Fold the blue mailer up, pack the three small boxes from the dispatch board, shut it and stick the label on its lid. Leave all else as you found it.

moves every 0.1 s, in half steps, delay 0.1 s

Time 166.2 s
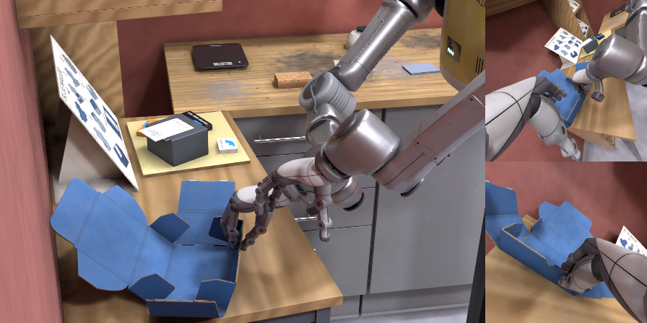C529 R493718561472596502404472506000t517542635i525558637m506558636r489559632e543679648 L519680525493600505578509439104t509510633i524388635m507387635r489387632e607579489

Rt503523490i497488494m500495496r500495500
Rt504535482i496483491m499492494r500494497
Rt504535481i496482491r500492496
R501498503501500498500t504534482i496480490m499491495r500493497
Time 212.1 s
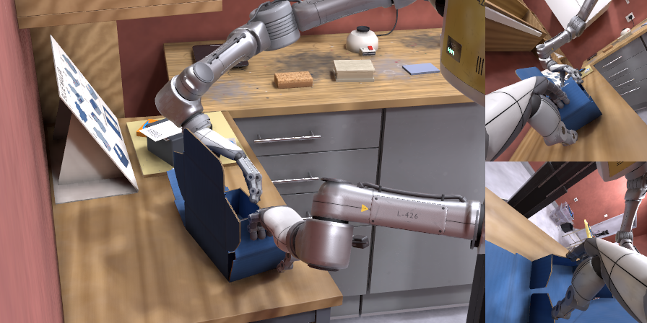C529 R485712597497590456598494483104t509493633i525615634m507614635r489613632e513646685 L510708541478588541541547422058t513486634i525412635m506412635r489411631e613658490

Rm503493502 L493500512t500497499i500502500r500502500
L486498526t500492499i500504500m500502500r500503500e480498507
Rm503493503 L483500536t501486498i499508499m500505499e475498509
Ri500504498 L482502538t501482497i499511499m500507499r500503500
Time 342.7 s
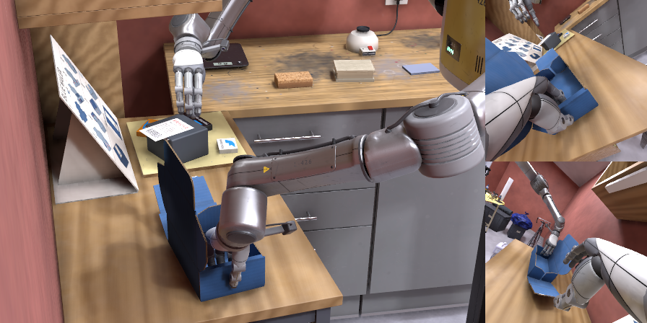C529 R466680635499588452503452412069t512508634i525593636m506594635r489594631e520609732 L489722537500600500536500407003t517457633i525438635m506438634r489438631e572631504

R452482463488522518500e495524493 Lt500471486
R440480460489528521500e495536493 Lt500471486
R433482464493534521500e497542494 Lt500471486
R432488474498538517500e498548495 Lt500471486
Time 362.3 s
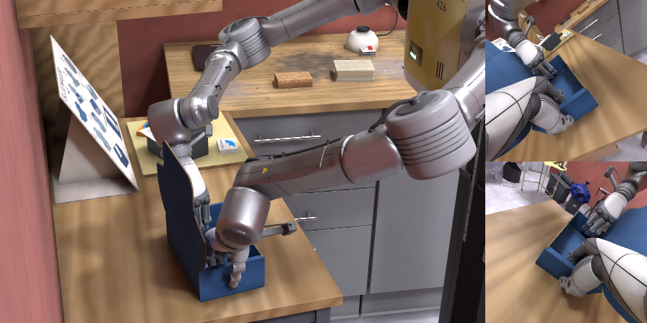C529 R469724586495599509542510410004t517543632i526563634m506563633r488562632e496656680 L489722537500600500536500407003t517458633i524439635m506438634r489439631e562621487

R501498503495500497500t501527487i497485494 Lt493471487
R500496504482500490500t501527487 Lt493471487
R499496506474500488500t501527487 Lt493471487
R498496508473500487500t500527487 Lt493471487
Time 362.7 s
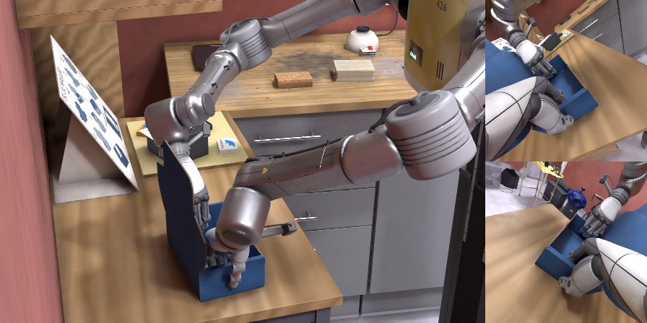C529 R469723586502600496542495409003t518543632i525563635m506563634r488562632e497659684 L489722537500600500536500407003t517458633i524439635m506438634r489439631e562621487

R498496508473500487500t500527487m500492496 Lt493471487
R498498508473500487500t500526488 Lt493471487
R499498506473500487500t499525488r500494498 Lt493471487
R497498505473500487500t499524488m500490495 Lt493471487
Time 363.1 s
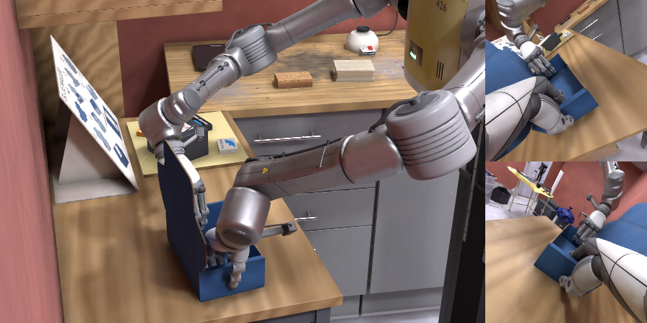C529 R468723587511596476541473413003t518544631i525564635m506564634r488563632e500665688 L489722537499600500536500407003t517458633i524439635m506438634r489439631e562621487

R497496505478502490500t499524489i498483493r501493497 Lt493471487
Rt498523489r501492497 Lt493471486i498516493
R501498503t498523489i497483493 Lt493471486
Rt498523490m499489494 Lt493471486
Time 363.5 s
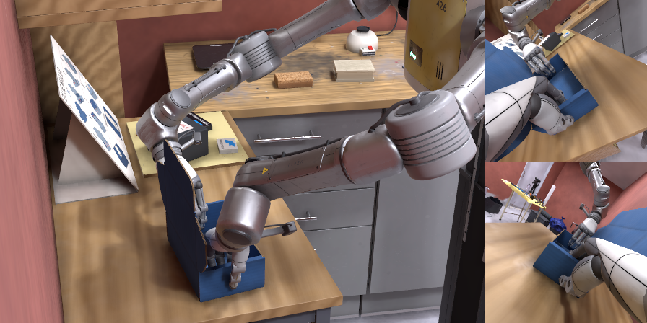C529 R468723587514594470540467414003t518544631i525564635m507564634r489563633e502667689 L489722537499600500536500407003t517458633i524439635m506438634r489439631e562621487

Rt498523490r500491496 Lt493471487
R502498501506500501500t498523490 Lt493471487
R503502499515500506500t497523490 Lt493471487
R502504496522500510500t497523490e484472484 Lt493471486m500507497
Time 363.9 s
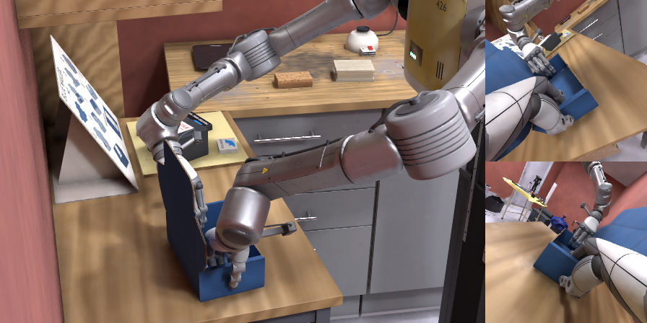C529 R468723587512596475541473413003t518544632i525564635m507564634r489563632e501666688 L489722537499600500536500407003t517458633i524439635m506439634r489439631e562621487

R502506496524500511500t497523490r500492497 Lt493471487r499504498
R503504495523500512500t497523489m499489494r500493497 Lt493471487
R505506496523502512500t497524489i498485494 Lt493471487
R504510497526502512500t497524489 Lt493471487
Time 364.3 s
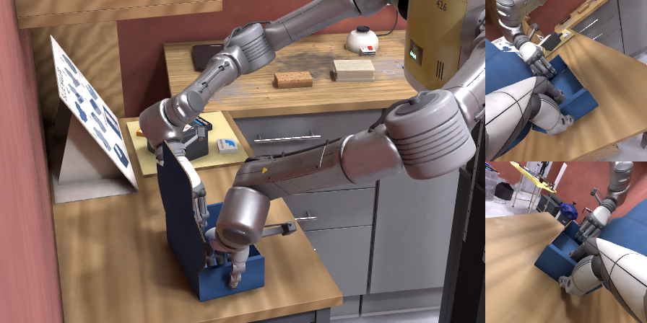C529 R468724587503600493542492410003t518543632i525563635m506563633r489562631e498660685 L489722537499600500536500407003t517458633i524439635m507438634r488439631e562621487

R504512497526500512500t497524489 Lt493471487
R503514499518500510500t497524489r500495498 Lt493471487
R502514501509500505500t497525488 Lt493471487
Rt496525488i498487495 Lt493471487
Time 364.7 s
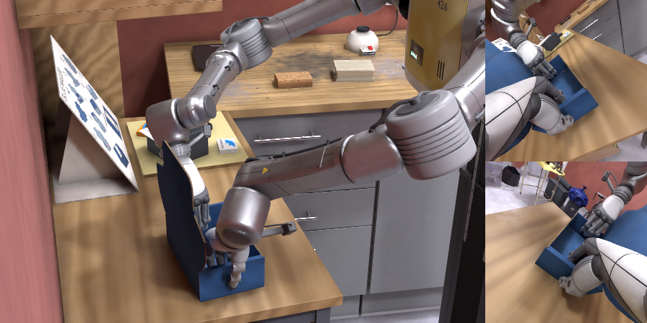C529 R469724586497600506542507410003t517542632i525562634m506562633r489561631e496657681 L489722537499600500536500407003t517458633i524439635m507438634r488439631e562622487

Rt496526488 Lt493471487
Rt496526488 Lt493471487
Rt496526488 Lt493471487
R501516503504500500500t496526488 Lt493471487
R501518503506500501500t496526488 Lt493471487
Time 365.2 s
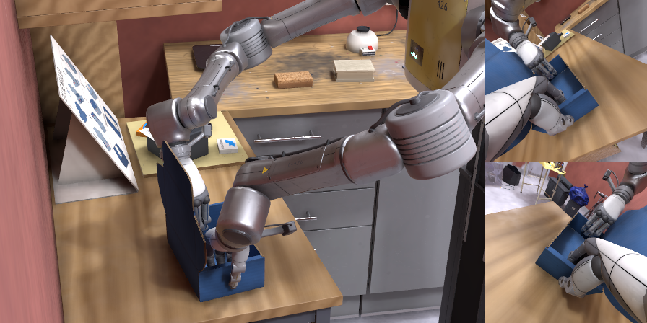C529 R469724586496600507542508410003t517542632i524562634m506562632r489561631e496656680 L489722537499600500536500407003t517458633i524439635m507438634r488439631e562622487

R501520503507500504500t495526488 Lt493471487
R501522503507500504500t503528487i498484493m500495499 Lt493471487
R501524503508498502500t503528487 Lt493471487
R501524503508498502500t503528487m500495499r500497499 Lt493471486
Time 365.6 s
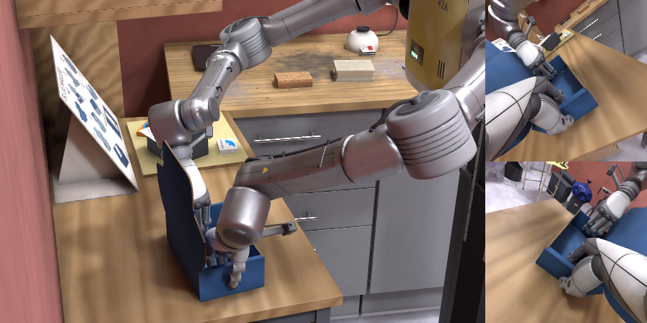C529 R469725586494599512543514411003t517542632i525562634m506561633r489560630e495655678 L489722537499600500536500407003t517458633i524439635m507438634r488439631e562622487

R501526503508500502500t503528487 Lt493471486
R501528503508500502500t503528486 Lt493471487
R500526504t503529486 Lt493471487
Rt503529486 Lt493471487
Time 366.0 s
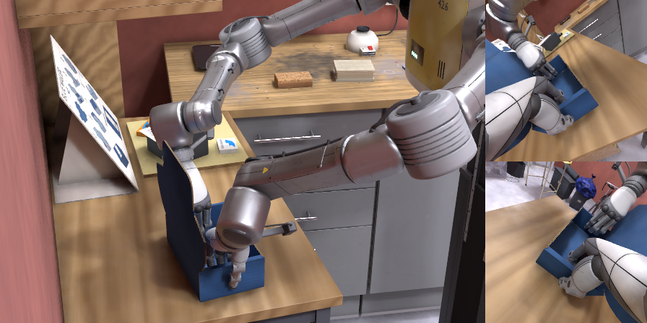C529 R469725586492598516543517411004t517541633i525561633m506561633r489559630e495655676 L489722537499600500536500407003t517458633i524439635m507438634r488439631e562622487

Rt503529486 Lt493471487
Rt503529486 Lt493471487
Rt503529486 Lt493471486
R502518505496500498500t503529486 Lt493471486
R502514505495500497500t503526489i498487496m500496499 Lt493471487
R502510505496500495500t502522491i498490496m500498499r500499500 Lt493471487
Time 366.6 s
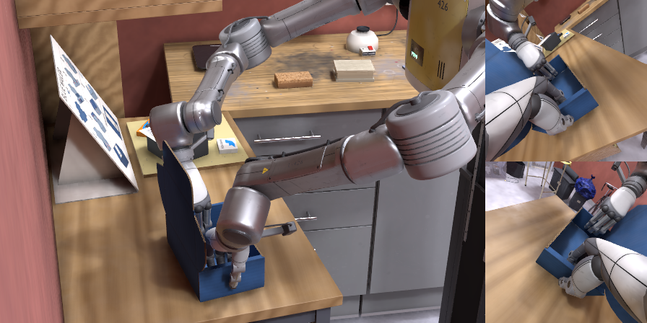C529 R469725586493599513543515411004t517541633i525561634m506561633r489560630e495655677 L489722537499600500536500407003t517458633i524439635m507438634r488439631e562622487

R502508505496500495500t501514495i499493498m500498500 Lt493471487
R503504504495500497500t500503499i500498499m500499500r500499500 Lt493471487
R503500504495502497500t500500499i500499500m500499500r500500499 Lt493471487
R503498504493502496500t500500499i500500499m500500499 Lt493471487
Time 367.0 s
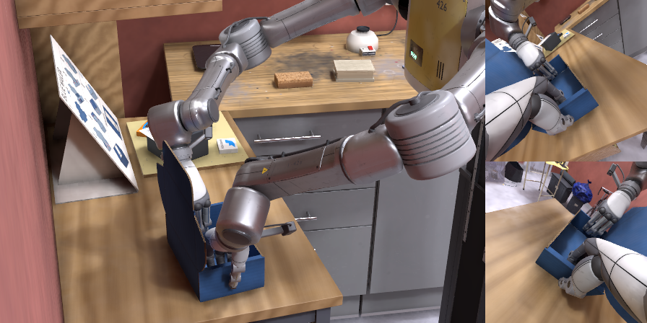C529 R469725586496600509542510410007t517539633i525562634m506561634r489560630e496656679 L489722537500600500536500407003t517458633i524439635m507438634r488439630e562622487

R503490504493500496500 Lt493471486
R505476503496500498500t500501500r500501500 Lt493471486
R505462503t500498500i500503500m500504500r500504500e490478506 Lt493471486
R505450503t499492501i500508501m500508501r500507500 Lt493471486
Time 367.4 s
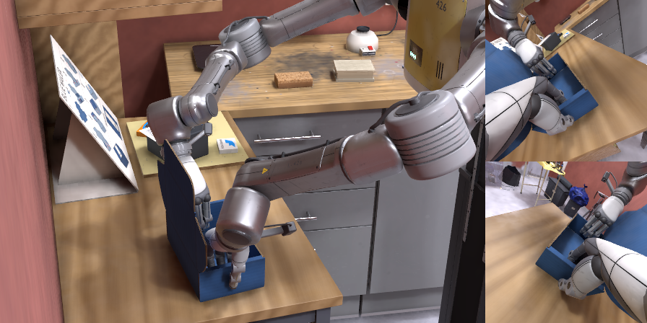C529 R469719586497600507542507410011t516537633i525564633m506564633r489563630e495655682 L489722537499600500536500407003t517458633i524439635m507438634r488439630e562621487

R504446505t499493501m500506501r500508501 Lt493471487
R506452506t499492501i500508501m500507501r500509501 Lt493471487
R508458507t499496501m500504501 Lt493471487
R510460507t499495500i500505501m500506501r500506500 Lt493471487
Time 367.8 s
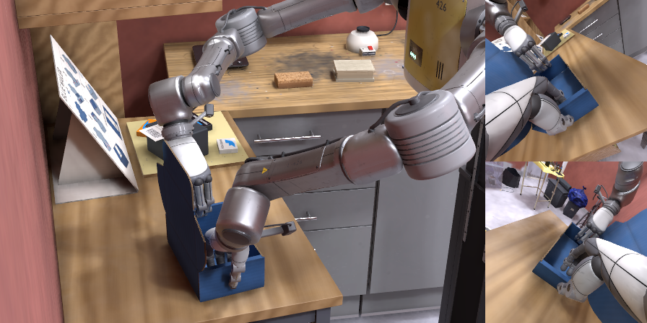C529 R470710587497600506542507409027t515529634i525573635m506572634r488573631e493650685 L489722537500600500536500407003t517458633i524439635m507438634r488439630e562621487

R509460512t500498500m500503501r500503500 Lt493471487
R508458523t500497500m500503500r500503500 Lt493471487
R505458537500502500500t500498500i500502500m500502500r500502500 Lt493471487
R499462561500510500500t499497500m500503500r500503500 Lt493471487
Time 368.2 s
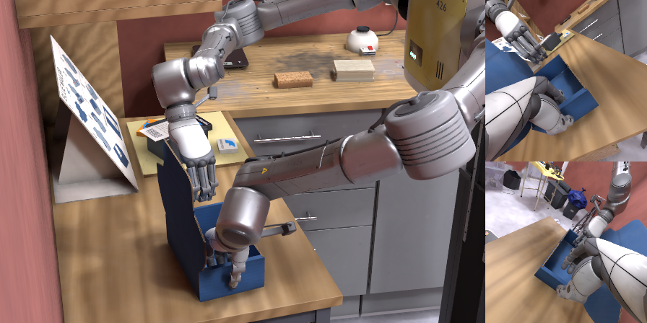C529 R472701592496600506541507409034t515526634i525577635m506576635r488577631e492645691 L489722537500600500536500407003t517458633i524439635m507438634r488439630e562621487

R495472584498520499500 Lt493471487
R490482602498528499500t499497500i500502500m500503500r500503500e520484602 Lt493471487
R489492608498532499500i500502500 Lt493471486
R488498610498534499500t499496500i500503500m500503500r500503500 Lt493471486
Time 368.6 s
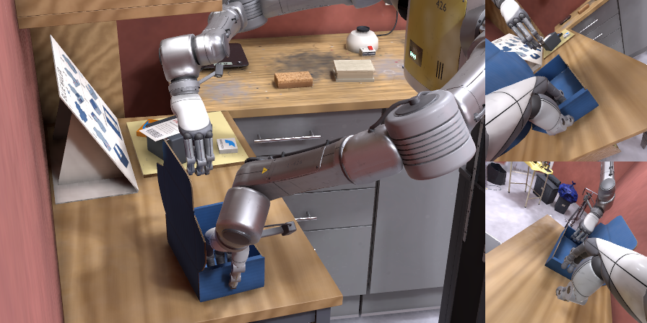C529 R470696612497600506523506403040t514523634i525579635m506579635r488580631e497642714 L489722537500600500536500407003t517458633i524439635m507439634r488439630e562621487

R487500609498534499500t500498500 Lt493471486
R488502610499534497500t499497500i500503500m500503500r500503500 Lt493471487
R489502608500534500500 Lt493471487
R489500608500534500500t499496500i500504500m500503500r500503500 Lt493471487
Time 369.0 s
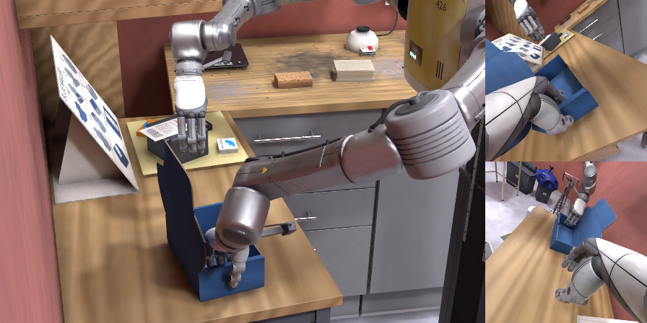C529 R467697636499600505497505400047t513519634i525582635m507583635r488583631e508639735 L489722537500600500536500407003t517458633i524439635m507438634r488439630e562622487

R490500606498534499500t500498500i500502500 Lt493471487r501504499
R489500608498534499500t499496500i500503500m500503500r500503500 Lt493471486
R489500608500534500500t500498500 Lt493471486
R489500608500534500500t499496500i500504500m500504500r500504500e557456558 Lt493471486
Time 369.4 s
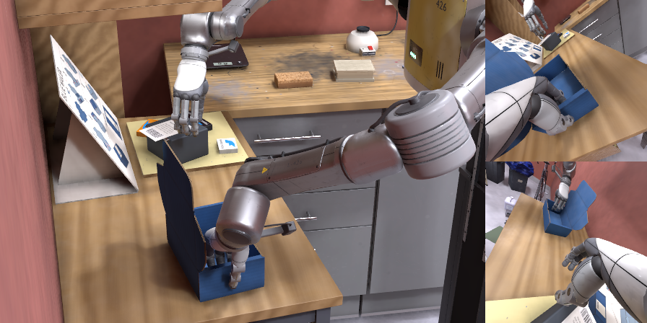C529 R465696663500600503468503405054t513515634i525586635m507586635r488587631e522632752 L489722537500600500536500407003t517458633i524439635m507439634r489439631e562622487

R490500606499534502500t500499500i500502500m500502500r500502500 Lt493471487
R490500606499534502500t499497500i500503500m500503500r500503500 Lt493471487
R489500608498534499500 Lt493471487
R488500607498534499500t499496500i500504500m500504500r500504500 Lt493471486i498515493
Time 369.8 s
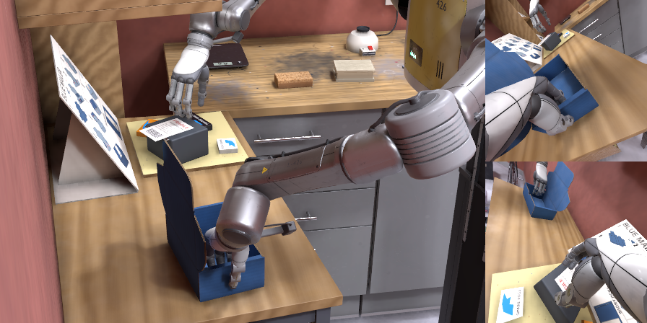C529 R462697683501600502448502415060t512513634i525589635m507589635r488590631e535621763 L489722537499600500536500407003t517459633i524439635m507439634r489439631e562622487

R488500605499534502500t500498500i500502500m500501500r500501500 Lt493471486
R490500606500534500500t499496500i500504500m500504500r500504500 Lt493471487i498515494
R490502606500534500500t500498500i500502500m500502500r500502500 Lt493471487
R491512600499532502500t499496500i500503500m500504500r500504500 Lt493471487
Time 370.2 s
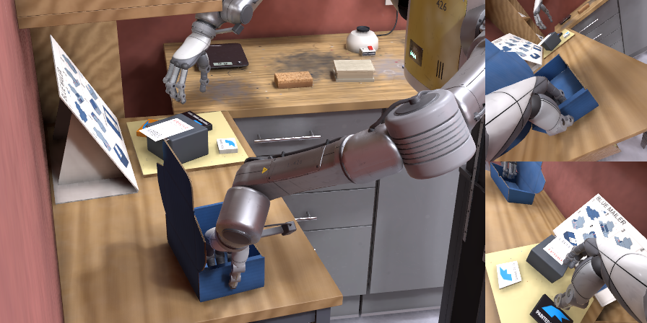C529 R460697707501600500428501431068t512509634i525593635m507593635r488594631e545611768 L489722537499600500536500407003t517458633i525439635m507439634r489439631e562622487

R494528583500528500500i500502500 Lt493471487
R497552548500516500500 Lt493471487i497514494
R498568517 Lt493471487
R501562503502500501500 Lt493471487i497515494
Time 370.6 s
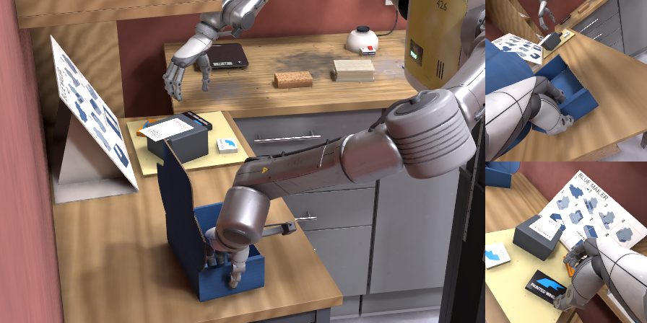C529 R458707719501600499419500441072t511506634i525595635m507595635r488596631e547614769 L489722537499600500536500407003t517459633i525439635m507439634r489439631e562622487

R504544497 Lt493471487
R502522496 Lt493471487
R502504496 Lt493471487
Lt493471486
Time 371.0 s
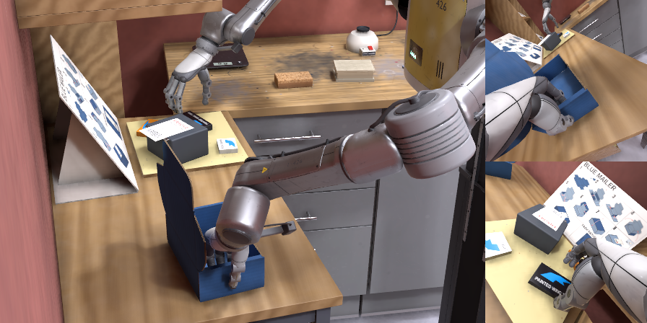C529 R458713719500600500419500441072t511506634i525595635m507595635r488596631e546620769 L489722537499600500536500407003t517459633i525439635m507439634r489439631e562622487

Lt493471487
Lt493471487
Lt493471487
R501510498 Lt493471487
R503524499 Lt493471487r500505498
R502534501 Lt493471487
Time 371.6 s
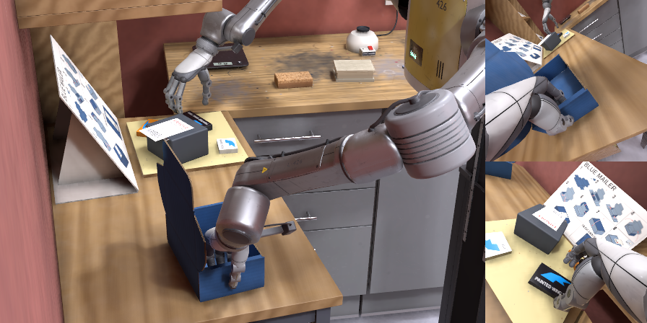C529 R459716719500600500419500441072t511506634i525595635m507595635r488596631e546622769 L489722537499600500536500407003t517459633i525439635m507439634r489439631e562622487

R502538501i500499500m500499500r500499500 Lt493471487
R503536499t501504500i500496500m500496500r500495500 Lt493471487r500504498
R503528499t501507500i500493500m500492500r500492500 Lt493471487
R503516499t502510500i500490500m500490500r500490500 Lt493471487
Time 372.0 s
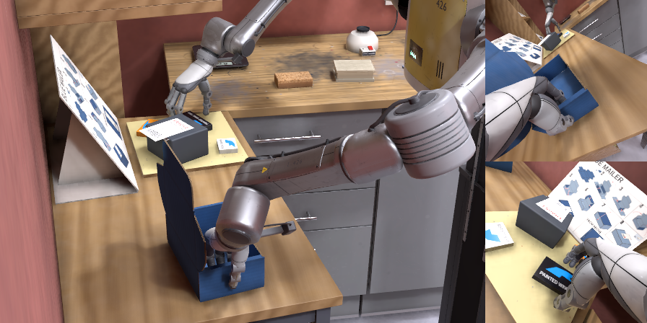C529 R459723719501600500419500441068t512508634i525592635m507593635r488593631e546628768 L489722537500600500536500407003t517459633i525439635m507439634r489439630e562622487

Rt502510500i500490500m500490500r500490500 Lt493471487
Rt502510500i500489500m500490500r500489500 Lt493471487
R501498498t502510500i500495500m500490500r500494500 Lt493471487
Rt500503500i500499500m500501500r501500500 Lt493471487
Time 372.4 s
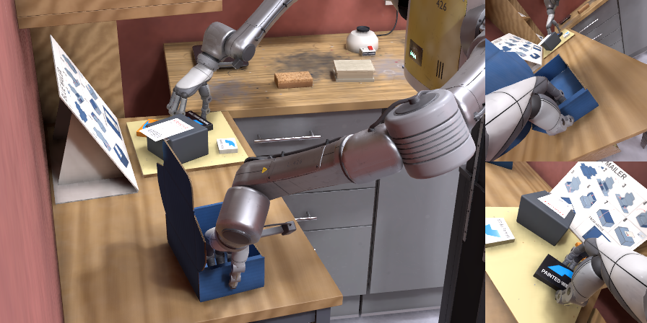C529 R459725719500600500419500441048t513516635i525581636m507580636r488581631e546629768 L489722537500600500536500407003t517459633i525439635m507439634r489439630e562622487

Rt501511498i499497499m500501499r500499500 Lt493471487
Rt501518497i499493499m500499499 Lt493471487
R501482498t501517497i499491498m500496499 Lt493471487
R501458498t501518497i499488498m500493499 Lt493471487
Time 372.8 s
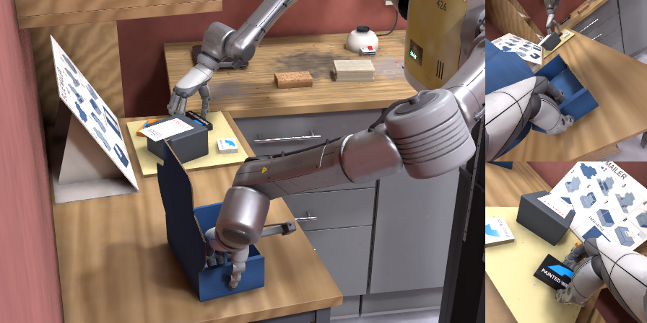C529 R459723720500600500419500441047t513519634i525582636m507583635r488582632e546628768 L489722537500600500536500407003t517459633i525439635m507439634r489439630e562622487

R502434496t501517497r500497499 Lt493471487
R502414496t501518497 Lt493471487
R503404490t501518497 Lt493471487
R505402478t501518497 Lt493471487
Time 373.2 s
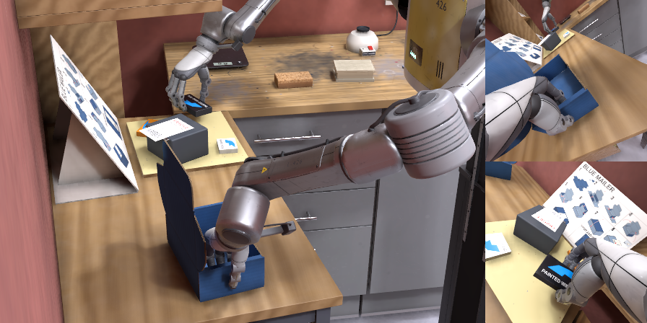C529 R459704718500600500419500441047t513518634i525581635m507581635r488582631e547614770 L489722537500600500536500407003t517459633i525439635m507439634r489439630e562622487

R508426447500502500500t501518497 Lt493471487
R511462413501504498500t501518497 Lt493471487
R513488391501506498500t501518497e473554492 Lt493471487
R513496389500506500500t501518497 Lt493471487
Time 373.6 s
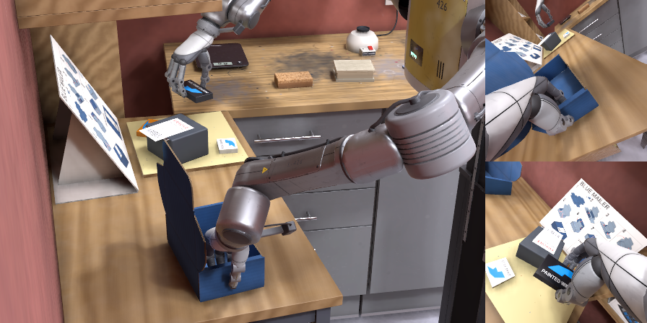C529 R461697700501600501417501444046t513518634i525581635m507581635r488582631e545615769 L489722537500600500536500407003t517459633i525439635m507439634r489439630e562622487

R514498390497506501500t501518497 Lt493471487
R515498388497504501500t501518497 Lt493471487
R515498388500504500500t501518497 Lt493471487
R513498389500504500500t501518497 Lt493471487
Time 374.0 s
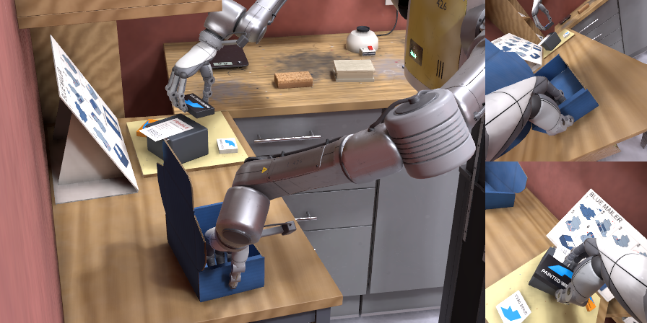C529 R463697679501600500415500447046t513518634i525581635m507581635r488582631e537632763 L489722537500600500536500407003t517459633i525439635m507439634r489439630e562622487

R513498389500504500500t501518497 Lt493471487
R514498390499504502500t501518497 Lt493471487
R514498390499506502500t501518497 Lt493471487
R514498390500506500500t501518497e437560416 Lt493471487r500503499
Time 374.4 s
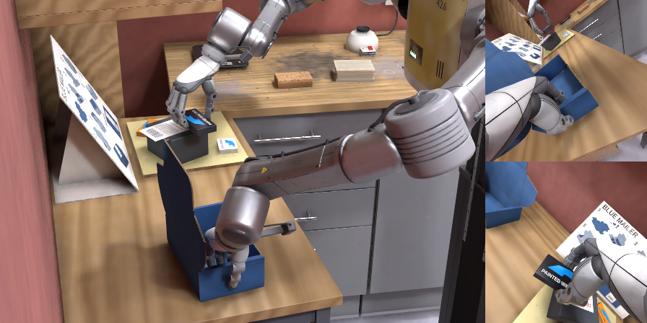C529 R466697652500600500413500451046t513518634i525581635m507581635r488582631e524649749 L489722537500600500536500407003t517459633i525439635m507439634r489439630e562622487

R514498390500504500500t501518497e438550409 Lt493471487
R514498390500504500500t500518497 Lt493471487
R514498390500504500500t500518497 Lt493471487
R514498390500504500500t500518497 Lt493471487
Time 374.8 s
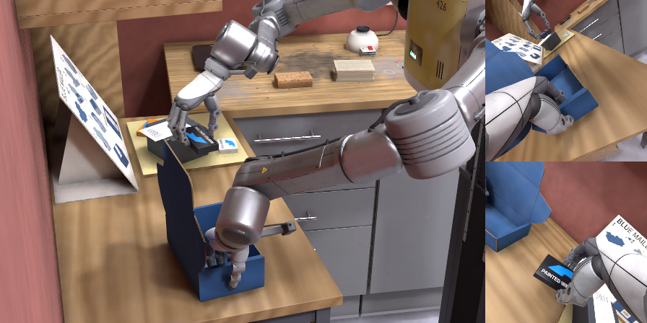C529 R468697631501600500411500454046t513518634i525581635m507581635r488582631e512660729 L489722537500600500536500407003t517458633i525439635m507439634r489439630e562622487

R515498392500504500500t500518497 Lt493471487
R518500391499506502500t500518497e464524390 Lt493471487
R520502392499506502500t500518497 Lt493471487
R521500393500504500500t500518497 Lt493471487r500504498
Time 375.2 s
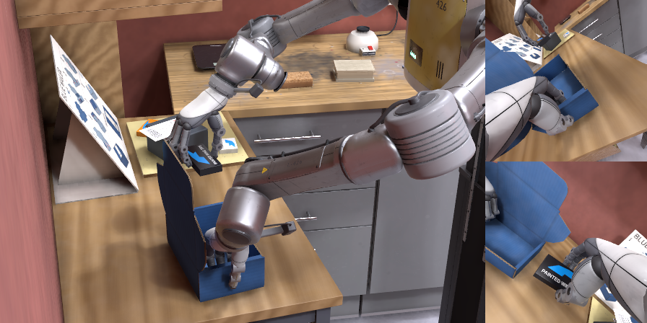C529 R472697604501600500409500458047t513518634i525581635m507581635r488582631e505666705 L489722537500600500536500407003t517458633i525439635m507438634r489438630e562621487

R523500394500504500500t500518497 Lt493471487
R523502394499506502500t500518497 Lt493471487
R523508394499506502500t500518497i500490499e496504391 Lt493471487r500503499
R522514396t500518497 Lt493471487
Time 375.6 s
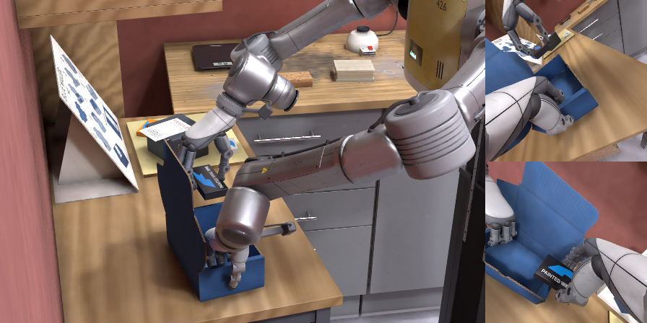C529 R476698584501600500408501461047t513518634i525581636m507581635r488582631e502668681 L489722537500600500536500407003t517458633i525439635m507438634r489438630e562621487

R515538413499502502500t500518496i500490498 Lt493471487
R507570436t500518497 Lt493471487
R502586462t500518497 Lt493472487
R500584484t500519497e520526488 Lt493472487
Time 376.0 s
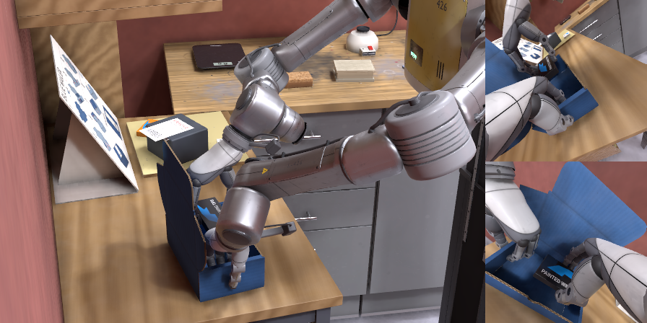C529 R479711568500600501407500462047t513518634i525581635m507581635r488582631e507673666 L489722537499600500536500407003t517458633i525439635m507438634r489438630e562621487

R496572498t500519497 Lt493472487
R496556503t500519497 Lt493472487
R498538504t500519497 Lt493472487
R500522504t500519497 Lt493472487
